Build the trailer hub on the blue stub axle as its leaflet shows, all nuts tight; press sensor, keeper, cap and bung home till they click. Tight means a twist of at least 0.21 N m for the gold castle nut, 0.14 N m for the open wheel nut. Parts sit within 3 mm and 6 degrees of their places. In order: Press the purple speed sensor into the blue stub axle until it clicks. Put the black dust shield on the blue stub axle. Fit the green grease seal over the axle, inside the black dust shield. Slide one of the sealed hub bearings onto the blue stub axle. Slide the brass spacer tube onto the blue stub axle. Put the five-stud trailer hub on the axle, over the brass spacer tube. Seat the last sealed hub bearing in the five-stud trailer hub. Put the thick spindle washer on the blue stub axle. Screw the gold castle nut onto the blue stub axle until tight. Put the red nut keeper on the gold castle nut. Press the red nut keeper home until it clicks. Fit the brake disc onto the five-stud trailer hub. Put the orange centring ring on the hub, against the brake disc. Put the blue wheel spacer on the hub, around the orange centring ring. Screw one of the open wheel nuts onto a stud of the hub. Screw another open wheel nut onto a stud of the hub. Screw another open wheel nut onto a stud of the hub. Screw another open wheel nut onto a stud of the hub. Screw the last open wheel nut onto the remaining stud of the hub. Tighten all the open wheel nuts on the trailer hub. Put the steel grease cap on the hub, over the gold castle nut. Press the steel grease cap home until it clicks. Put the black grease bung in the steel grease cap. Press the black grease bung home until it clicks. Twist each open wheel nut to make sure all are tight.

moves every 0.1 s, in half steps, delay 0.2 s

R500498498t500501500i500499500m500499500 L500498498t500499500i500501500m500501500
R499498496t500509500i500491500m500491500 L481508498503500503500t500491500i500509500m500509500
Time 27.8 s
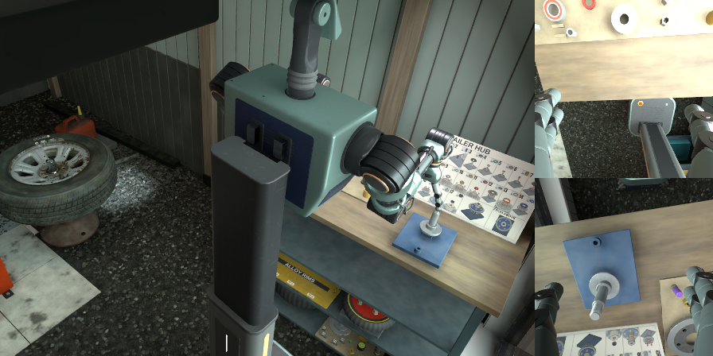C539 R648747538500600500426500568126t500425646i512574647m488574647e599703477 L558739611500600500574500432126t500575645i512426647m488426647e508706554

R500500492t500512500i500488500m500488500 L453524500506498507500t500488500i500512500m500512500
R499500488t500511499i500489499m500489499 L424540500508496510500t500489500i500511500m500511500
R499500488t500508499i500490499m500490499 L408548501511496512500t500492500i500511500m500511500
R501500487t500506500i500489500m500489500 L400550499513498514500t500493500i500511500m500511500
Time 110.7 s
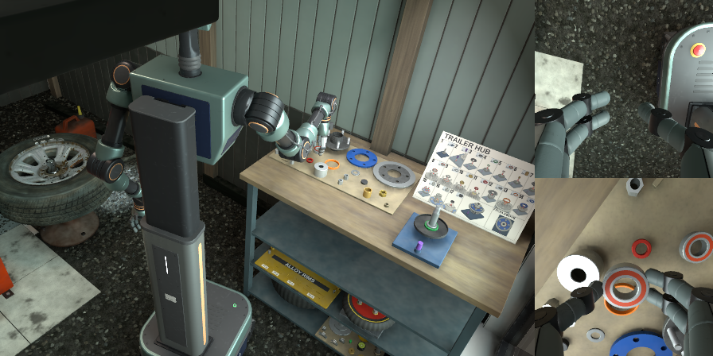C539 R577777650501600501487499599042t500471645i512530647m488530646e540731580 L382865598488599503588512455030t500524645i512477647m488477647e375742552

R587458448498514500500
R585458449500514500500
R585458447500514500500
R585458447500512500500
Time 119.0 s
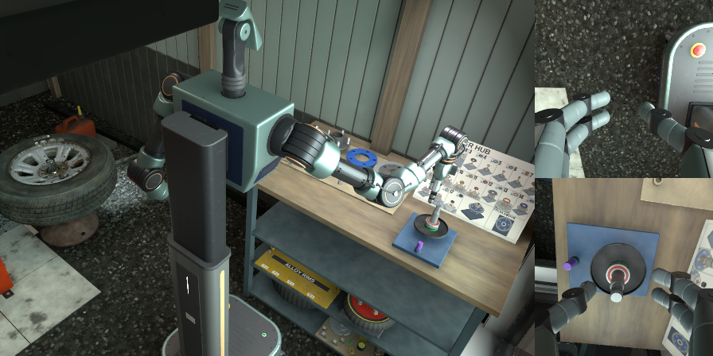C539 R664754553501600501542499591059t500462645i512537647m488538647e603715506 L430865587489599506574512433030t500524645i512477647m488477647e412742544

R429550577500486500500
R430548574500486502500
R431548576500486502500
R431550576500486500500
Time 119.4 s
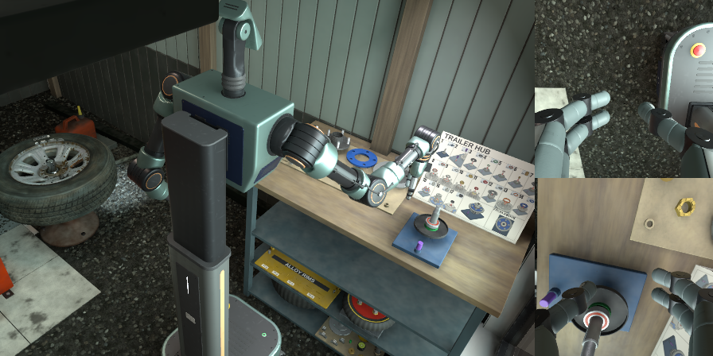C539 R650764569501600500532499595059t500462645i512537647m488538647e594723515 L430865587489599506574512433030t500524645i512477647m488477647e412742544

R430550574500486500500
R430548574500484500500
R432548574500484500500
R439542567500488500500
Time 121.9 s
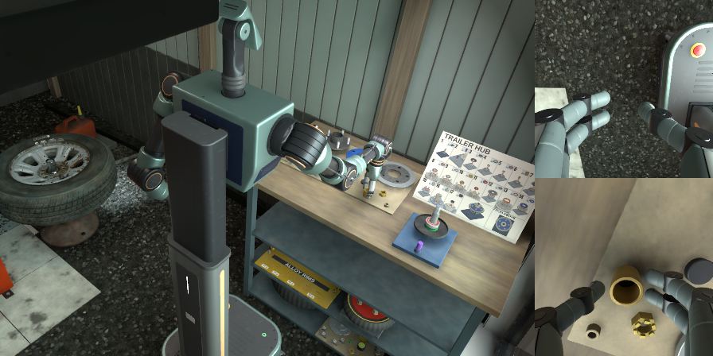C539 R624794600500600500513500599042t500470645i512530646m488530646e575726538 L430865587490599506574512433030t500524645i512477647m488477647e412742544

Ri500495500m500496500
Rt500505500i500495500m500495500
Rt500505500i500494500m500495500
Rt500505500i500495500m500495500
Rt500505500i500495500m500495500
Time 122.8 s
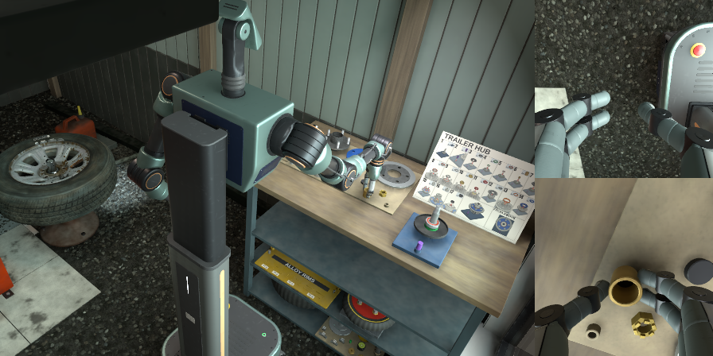C539 R624794600500600500513500599027t500478646i512522647m488522647e575726538 L430865587490599506574512433030t500524645i512477647m488477647e412742544

Rt500513495i500489496m500492497
Rt500515494i500488496m500490496
Rt500515494i500488496m500489496
Rt500514495
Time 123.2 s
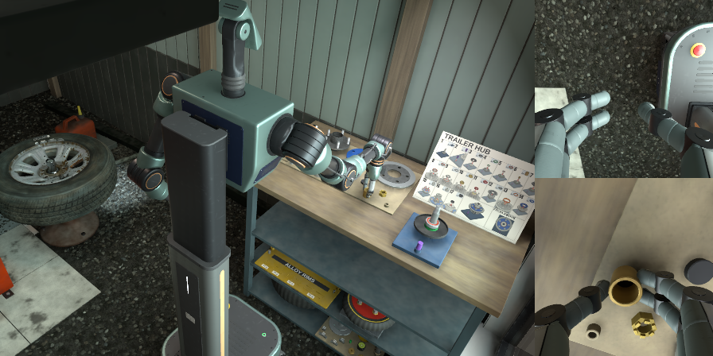C539 R624794600500600500513500599025t500479645i512521647m488521647e575726538 L430865587490599506574512433030t500524645i512477647m488477647e412742544

Ri500487496
Rt500515495
Rm500489497
R500492498t500516494
R500468498i500486496m500488496
R501440494
R516426478500504500500
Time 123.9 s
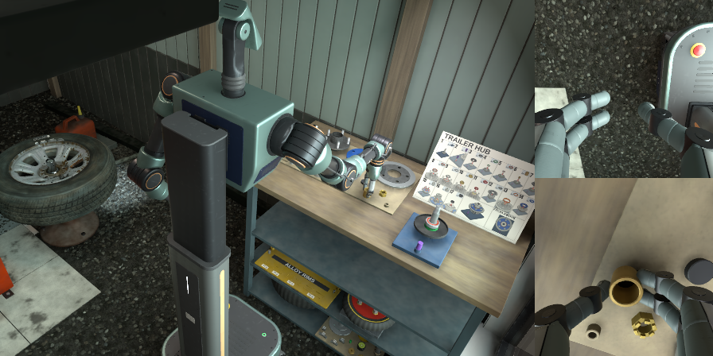C539 R624794600500600500513500599024t500480645i512521647m488520646e575726538 L430865587490599506574512433030t500524645i512477647m488477647e412742544

R536424457500508500500
R552438438500512500500
R560452428500514500500
R565456422498514500500
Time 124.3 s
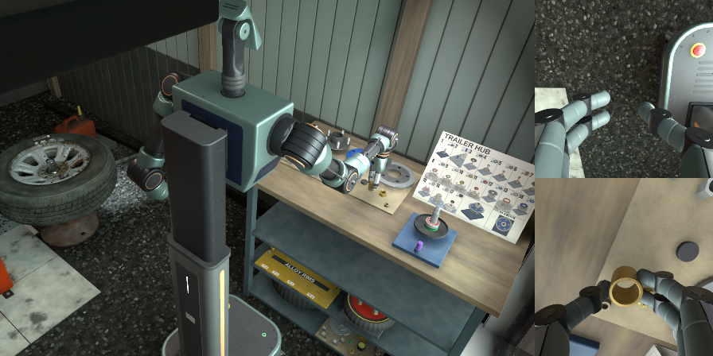C539 R628780596500600500515500599024t500480645i512521647m488520646e577727535 L430865587490599506574512433030t500524645i512477647m488477647e412742544

R564456425500512500500
R562456427500512500500
R564458425500514500500
R564456427500514500500
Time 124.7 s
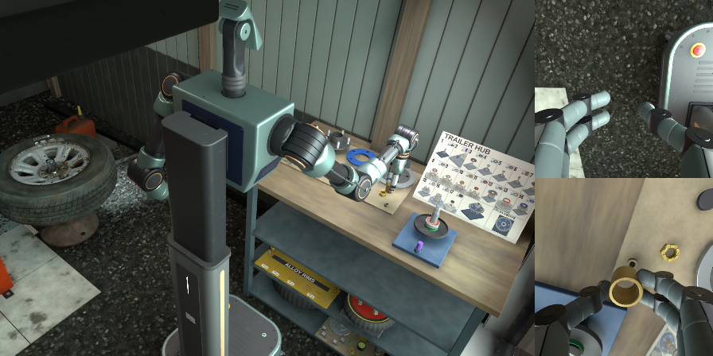C539 R641771580500600500525500597024t500480645i512521647m488520646e586727524 L430865587489599506574512433030t500524645i512477647m488477647e412742544

R562456425500514500500
R564454425500514500500
R564456425500514500500
R562456425500514500500
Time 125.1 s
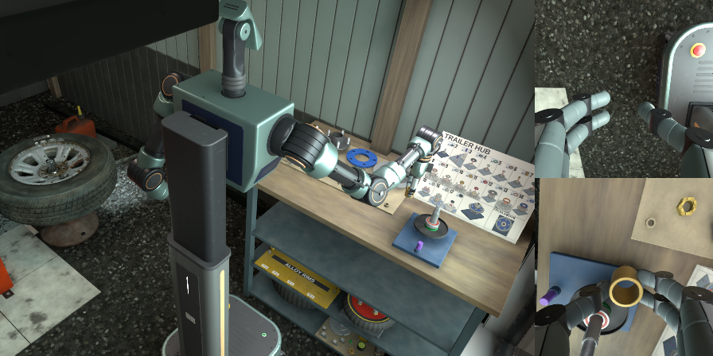C539 R655762565500600500534500594024t500480645i512521647m488520646e596722514 L430865587489599506574512433030t500524645i512477647m488477647e412742544

R560460428498514500500
R547478443498512500500
R530496461500510498500
R514502479
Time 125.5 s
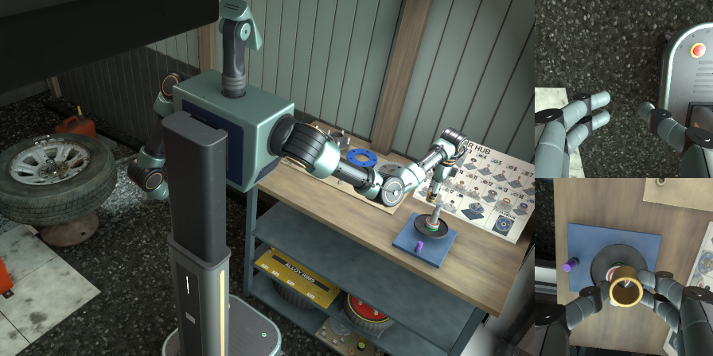C539 R668754549499600500544500590024t500480645i512521647m488520646e604714506 L430865587489599506574512433030t500524645i512477647m488477647e412742544

hold
hold
hold
hold
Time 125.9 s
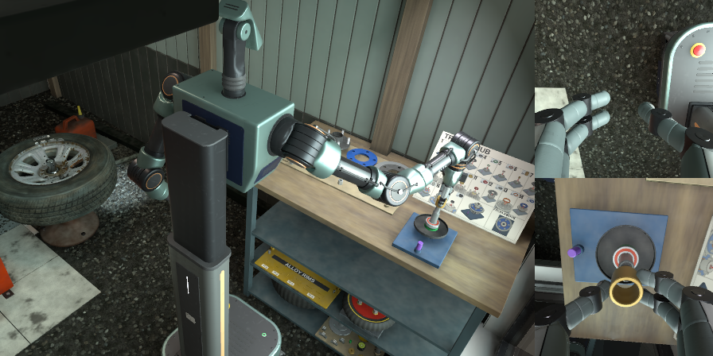C539 R673754544500600500548500588024t500480645i512521647m488520646e606711504 L430865587489599506574512433030t500524645i512477647m488477647e412742544

hold
R496496501
hold
R496496501
hold
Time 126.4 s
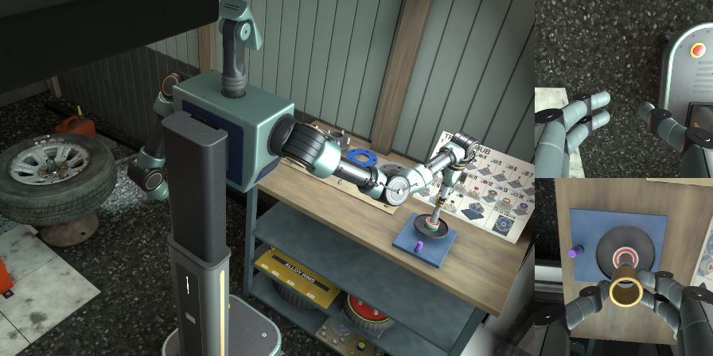C539 R672754544500600500548500588024t500480645i512521647m488520646e606712504 L430865587489599506574512433030t500524645i512477647m488477647e412742544

hold
R498520498502500502500
R498544498505500503500
R498548498504500501500
R500536500
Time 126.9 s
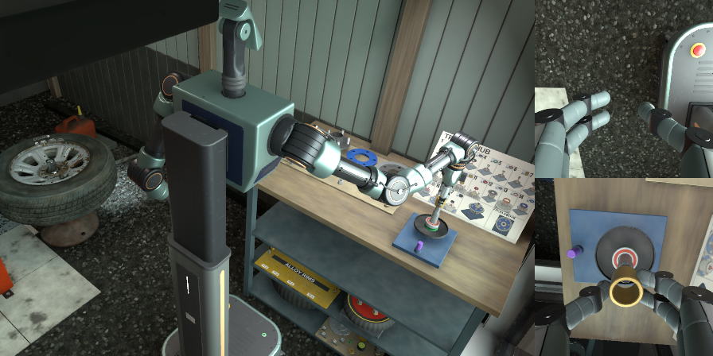C539 R672755544500600500548500588024t500480645i512521647m488520646e605712504 L430865587489599506574512433030t500524645i512477647m488477647e412742544

R498538500
R496546499
R496550499
R496544499
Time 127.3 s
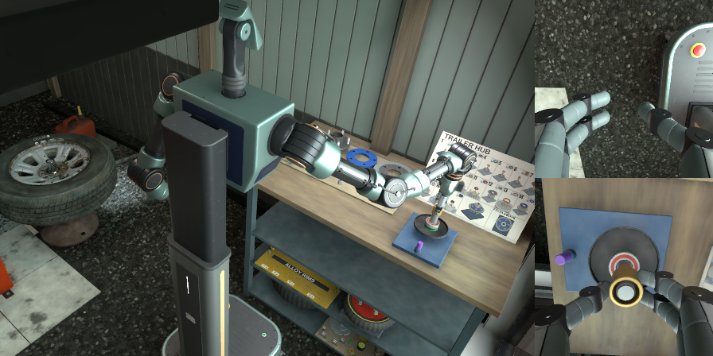C539 R673765544499600502548499588024t500480645i512521647m488520646e604714504 L430865587489599506574512433030t500524645i512477647m488477647e412742544

R496526499
R496508499
hold
hold
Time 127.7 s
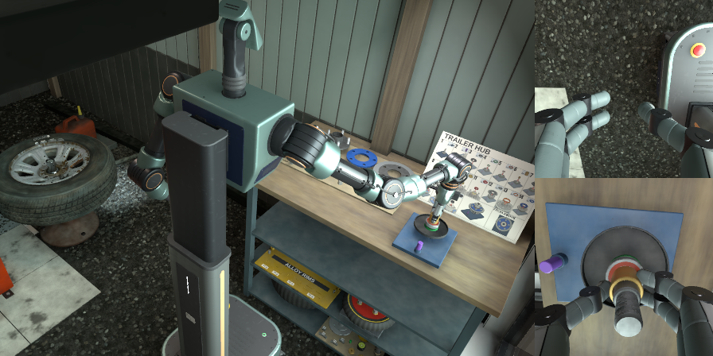C539 R673774544499600502548499588024t500480645i512521647m488520646e603716505 L430865587489599506574512433030t500524645i512477647m488477647e412742544

Rt500508497i500493498m500494498
Rt500499500i500499500m500499500
Rt500498500i500501500m500501500
Rt500497500i500503500m500503500
Rt500497500i500504500m500504500
Rt500493500i500508500m500508500
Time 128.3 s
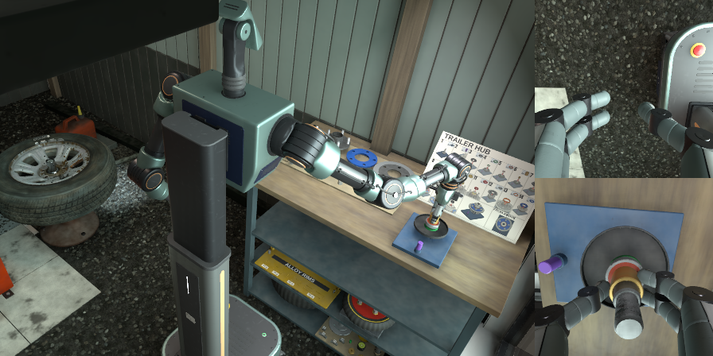C539 R672774544499600502548499588028t500478645i512523647m488522647e603716505 L430865587489599506574512433030t500524645i512477647m488477647e412742544

Rt500485500i500514500m500516500
Rt500484500i500514499m500515500
hold
hold
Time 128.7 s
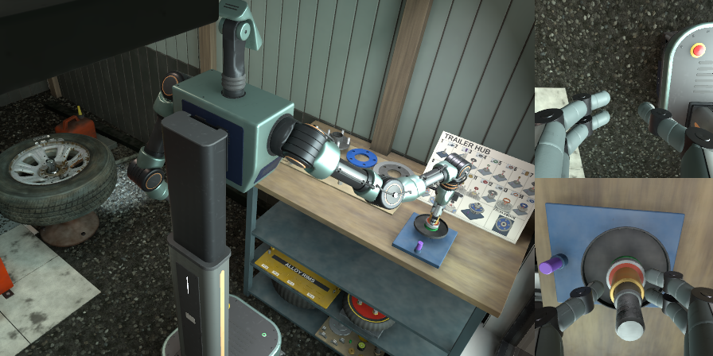C539 R672774544499600502548499588049t500467645i512533647m488533647e603716505 L430865587489599506574512433030t500524645i512477647m488477647e412742544

hold
Ri500501500
R498484500
R498462500
R500436498
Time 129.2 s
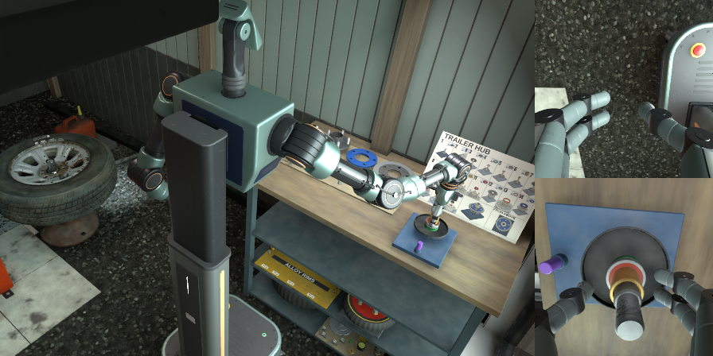C539 R672774544499600502548499588064t500459645i512540646m488540647e603716505 L430865587489599506574512433030t500524645i512477647m488477647e412742544

R500418498
R496420501498498500500
R494436510496494499500
R494460511496494499500
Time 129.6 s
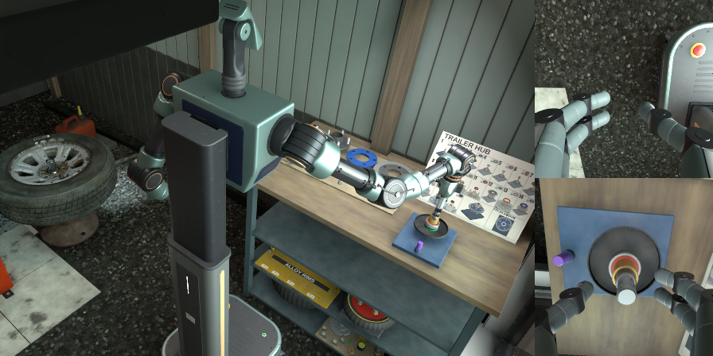C539 R673763544499600502548498588064t500459645i512540646m488540647e604714503 L430865587489599506574512433030t500524645i512477647m488477647e412742544

R495482507
R496494501500498500500
hold
hold
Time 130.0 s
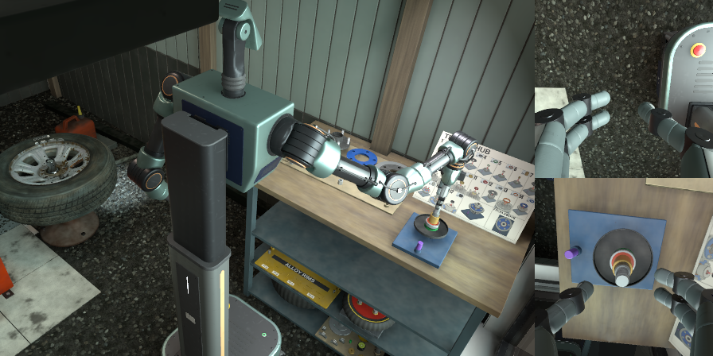C539 R672754546500600500545500589065t500459645i512540646m488540647e605712505 L430865587489599506574512433030t500524645i512477647m488477647e412742544

B500502500
B500507500
B501515500
B502524501
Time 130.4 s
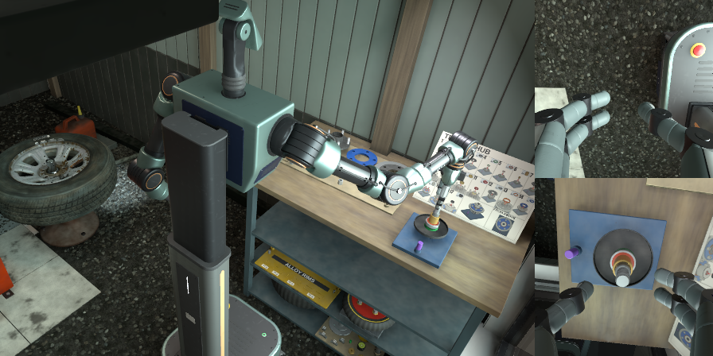C539 R672754546500600500544500590065t500459645i512540646m488540647e605712505 L430865587489599506574512433030t500524645i512477647m488477647e411742544

B502533501
B502541501
B503547502
B504553502
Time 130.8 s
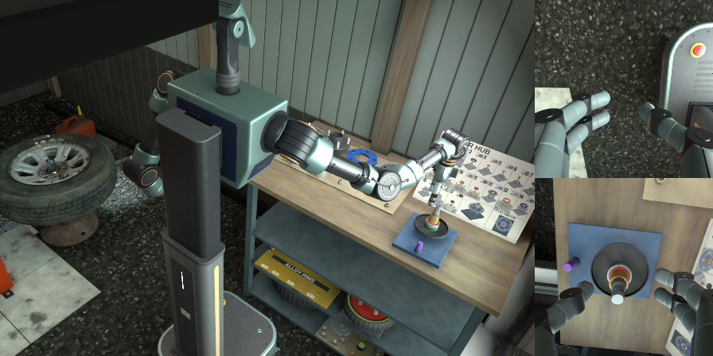C539 R665754552499600500544500590065t500459645i512540646m488540647e598712512 L423865593489599506574512434030t500524645i512477647m488477647e404742551

B504559502
B504563502
B504568502
B504570502
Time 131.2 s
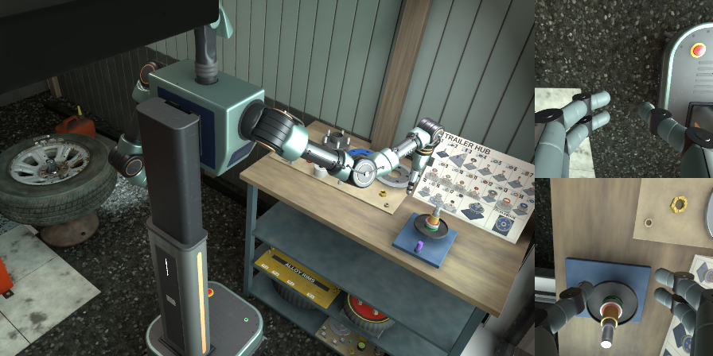C539 R648754567500600500544500590065t500459645i512540646m488540647e582712526 L406865607489599506574512434030t500524645i512477647m488477647e388742564

B505572502
B505574503
B505574502
B504571502
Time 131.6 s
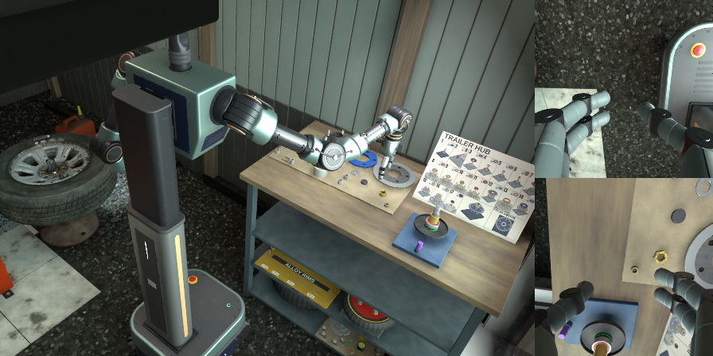C539 R626754587500600500543500590065t500459645i512540646m488540647e560712546 L383865625489599506574512434030t500524645i512477647m488477647e366742583

B504569502
B504566502
B504564502
B504558502
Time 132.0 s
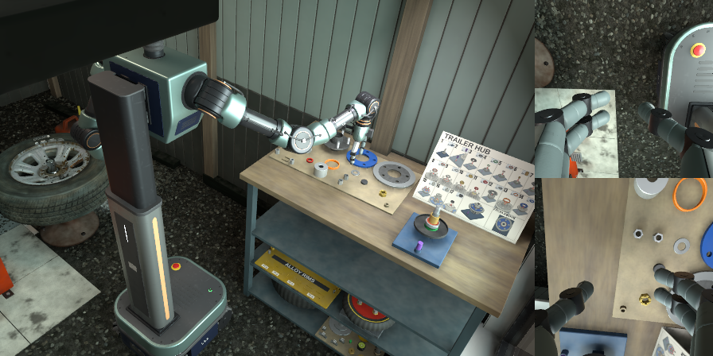C539 R602754609500600500543500591065t500459645i512540646m488540647e537712566 L359865645490599506575512435030t500524645i512477647m488477647e342742602

B503552502
B503546502
B503540501
B502532501
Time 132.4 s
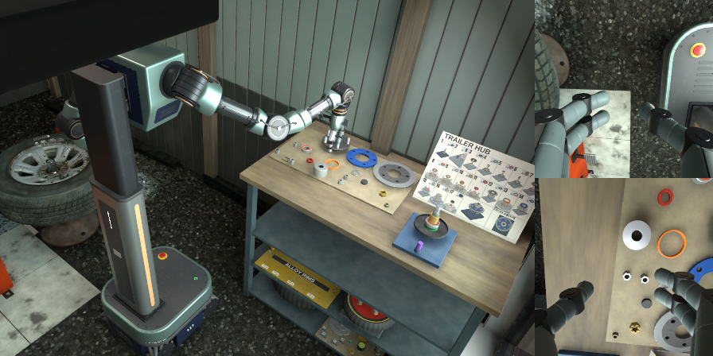C539 R582754626500600500542500591065t500459645i512540646m488540647e517712583 L339865661490599506575512435030t500524645i512477647m488477647e323742618

B501523501
B501516501
hold
B505500499
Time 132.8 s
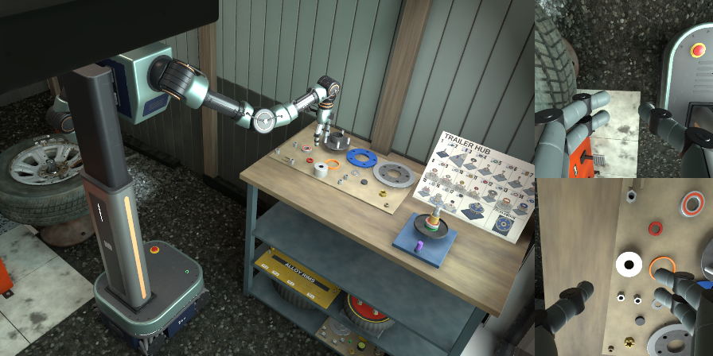C539 R571754636500600500542500591065t500459645i512540646m488540647e506712593 L328865670490599506576512436030t500524645i512477647m488477647e311742626

B515497499
B529495498
B542493497
B553491497
